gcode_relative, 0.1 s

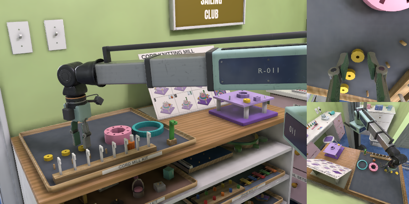R 744 -266 36, 0 0 -100, -83 56 0, 36. Base. Camera 471 619 421, 3 -96 -28, -100 -2 -5

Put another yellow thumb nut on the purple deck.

G91 G1 X0.1 Y0.0 Z-2.3
